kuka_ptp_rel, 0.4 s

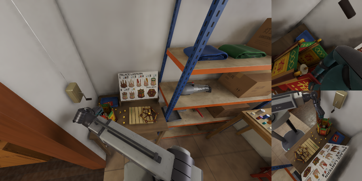R joints -58 92 51 -37 -79 54, 441 432 213, 1 -21 -98, 100 6 0, 1, tips 15 38 122, 24 54 121, 6 54 122, -8 29 68, -17 30 60. Torso joints 697. Base. Camera 35 167 880, 71 -5 -70, -7 -100 0

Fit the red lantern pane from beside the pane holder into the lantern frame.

PTP_REL {A1 0.00, A2 -6.14, A3 1.7, A4 -0.90, A5 4.91, A6 3.80}
GRIP(0.0)
